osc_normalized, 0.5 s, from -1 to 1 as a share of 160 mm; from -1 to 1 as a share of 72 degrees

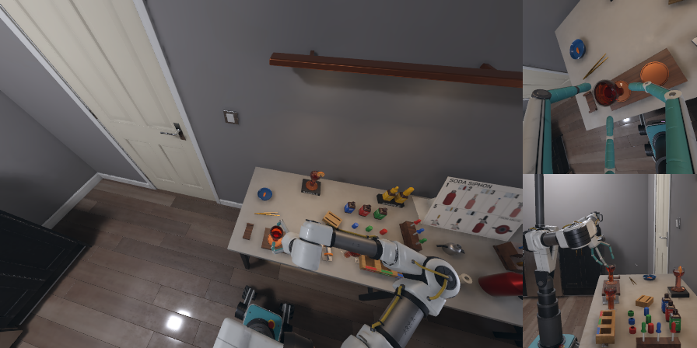R 425 31 167, 41 32 -85, -68 -52 -52, 84, tips 0 -48 199, 42 24 200, -42 24 200. Base. Camera 130 20 981, 58 21 -78, 34 -94 0

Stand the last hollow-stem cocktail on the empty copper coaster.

[0.043, -0.694, 0.108, -0.002, 0.011, -0.258, 0.04, 0.000, 0.000, 0.000, 0.000, 0.000, 0.000, 0.000, 0.000, 0.000, 0.000, 0.000, 0.000]
